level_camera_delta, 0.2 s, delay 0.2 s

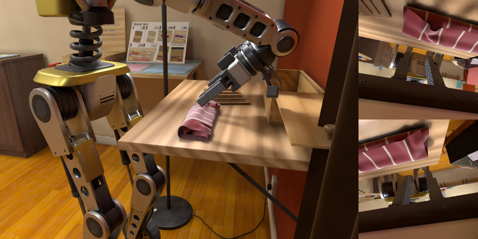R 59 174 606, -72 67 18, -24 0 -97, 30. L 102 176 779, -72 67 18, -24 0 -97, 31. Base. Camera 271, 0 35 94, 100 1 0

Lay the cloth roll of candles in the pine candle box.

R496495480495500483497 L499497499492515495500 B500500500
